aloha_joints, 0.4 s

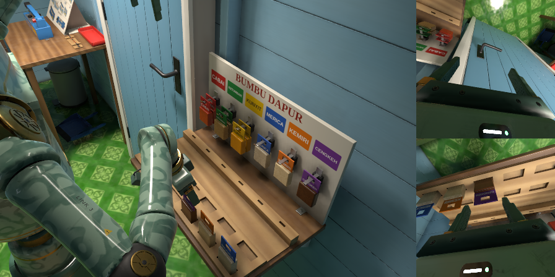R joints 37 66 -49 136 83 -104 94, 376 -282 123, 31 -1 -95, 1 100 0, 71. L joints 131 25 -103 79 150 -122 102, 522 164 445, 18 14 -97, -16 98 11, 110. Torso joints 381. Base. Camera 98 -777 780, 44 63 -64, 82 -57 0
[2.289, 0.430, -1.806, 1.384, 2.622, -2.131, 1.779, 1.00, 0.647, 1.153, -0.848, 2.372, 1.442, -1.821, 1.640, 0.65, 0.381, 0.000, 0.000, 0.000]

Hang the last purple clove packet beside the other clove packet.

[2.289, 0.430, -1.806, 1.384, 2.622, -2.132, 1.778, 1.00, 0.547, 1.120, -0.881, 2.307, 1.269, -1.709, 1.576, 0.65, 0.381, 0.000, 0.000, 0.000]
